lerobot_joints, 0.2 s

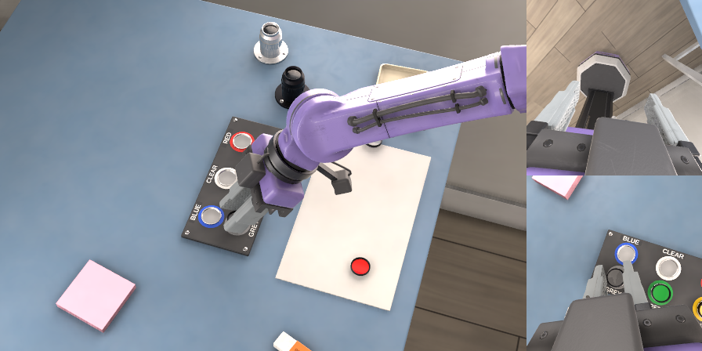R joints 134 3 -23 74 42 -37 -17, 693 -424 39, 55 -10 -83, -19 -98 0, 26. L joints 132 11 82 87 93 114 -144, 404 -41 172, 0 0 -100, 0 -100 0, 94. Torso joints 599. Camera 874 168 1077, -19 -51 -84, -93 37 -1
{"right_j1.pos": 134.4, "right_j2.pos": 3.0, "right_j3.pos": -23.3, "right_j4.pos": 73.7, "right_j5.pos": 42.1, "right_j6.pos": -36.7, "right_j7.pos": -17.3, "right_grip.pos": 28, "left_j1.pos": 131.7, "left_j2.pos": 11.1, "left_j3.pos": 81.6, "left_j4.pos": 87.0, "left_j5.pos": 93.1, "left_j6.pos": 113.7, "left_j7.pos": -143.8, "left_grip.pos": 100, "t1.pos": 598.8}

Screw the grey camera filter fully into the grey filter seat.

{"right_j1.pos": 134.3, "right_j2.pos": 3.0, "right_j3.pos": -23.2, "right_j4.pos": 73.8, "right_j5.pos": 42.1, "right_j6.pos": -36.4, "right_j7.pos": -17.5, "right_grip.pos": 23, "left_j1.pos": 131.6, "left_j2.pos": 11.1, "left_j3.pos": 81.6, "left_j4.pos": 86.9, "left_j5.pos": 93.1, "left_j6.pos": 113.7, "left_j7.pos": -143.8, "left_grip.pos": 100, "t1.pos": 598.8}
